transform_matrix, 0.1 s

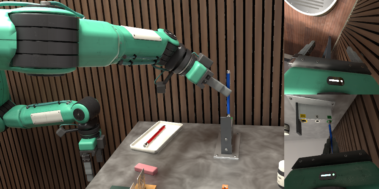R 776 161 961, 75 14 -64, -18 98 1, 6. L 359 250 685, 0 0 -100, 0 100 0, 110. Camera 679 -679 1244, -14 94 -31, 99 11 -10
right matrix: -0.632 -0.176 0.755 0.776 -0.108 0.984 0.140 0.161 -0.767 0.007 -0.641 0.961; gripper: 0.006
left matrix: -1.000 0.000 -0.002 0.359 0.000 1.000 -0.002 0.250 0.002 -0.002 -1.000 0.685; gripper: 0.110

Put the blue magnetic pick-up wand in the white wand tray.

right matrix: -0.667 -0.123 0.735 0.766 -0.042 0.991 0.128 0.161 -0.744 0.054 -0.666 0.991; gripper: 0.000
left matrix: -1.000 0.000 -0.001 0.359 0.000 1.000 0.000 0.250 0.001 0.000 -1.000 0.685
